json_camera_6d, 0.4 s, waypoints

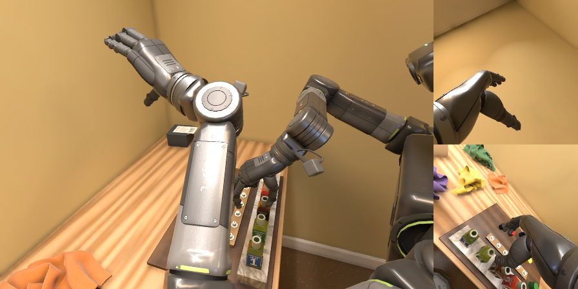R 93 144 547, 2 86 50, -100 0 5, 60, tips 15 9 124, 23 84 125, 6 84 125, -10 40 66, -22 39 59. L -158 -143 436, -73 2 68, 29 92 28, 96, tips 15 12 123, 21 -106 124, 4 -106 125, -13 -107 122, -28 -104 102. Camera 574, -2 -87 -49
{"right": {"position": [0.093, 0.144, 0.547], "rotation": [-0.043, 0.503, -0.863, -0.999, -0.002, 0.049], "gripper": 0.060, "thumb": [0.015, 0.009, 0.124], "index": [0.023, 0.084, 0.125], "middle": [0.006, 0.084, 0.125], "ring": [-0.010, 0.040, 0.066], "little": [-0.022, 0.039, 0.059]}, "left": {"position": [-0.158, -0.143, 0.436], "rotation": [0.619, -0.400, 0.676, 0.289, 0.916, 0.277], "gripper": 0.096, "thumb": [0.015, 0.012, 0.123], "index": [0.021, -0.106, 0.124], "middle": [0.004, -0.106, 0.125], "ring": [-0.013, -0.107, 0.122], "little": [-0.028, -0.104, 0.102]}}

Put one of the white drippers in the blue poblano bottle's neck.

{"right": {"position": [0.084, 0.139, 0.546], "rotation": [0.049, 0.495, -0.868, -0.999, 0.044, -0.031], "gripper": 0.060, "thumb": [0.015, 0.009, 0.124], "index": [0.023, 0.085, 0.125], "middle": [0.006, 0.085, 0.125], "ring": [-0.010, 0.040, 0.066], "little": [-0.021, 0.040, 0.059]}, "left": {"position": [-0.158, -0.143, 0.435], "rotation": [0.618, -0.401, 0.676, 0.293, 0.916, 0.276], "gripper": 0.096, "thumb": [0.015, 0.012, 0.123], "index": [0.021, -0.106, 0.124], "middle": [0.004, -0.106, 0.125], "ring": [-0.013, -0.107, 0.122], "little": [-0.028, -0.104, 0.102]}}
